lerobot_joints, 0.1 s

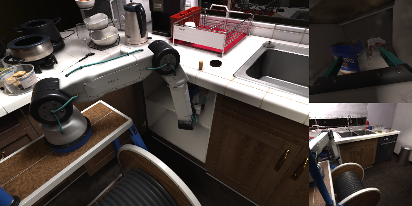R joints 116 76 92 -47 -85 9, 69 -734 676, 36 -93 4, -93 -36 0, 110. Camera -404 108 1410, 55 -56 -63, -75 -66 -7
{"j1.pos": 116.3, "j2.pos": 76.4, "j3.pos": 92.2, "j4.pos": -47.4, "j5.pos": -84.6, "j6.pos": 8.5, "grip.pos": 100}

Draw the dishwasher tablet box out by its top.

{"j1.pos": 116.3, "j2.pos": 78.1, "j3.pos": 88.1, "j4.pos": -51.1, "j5.pos": -85.4, "j6.pos": 11.0, "grip.pos": 100}
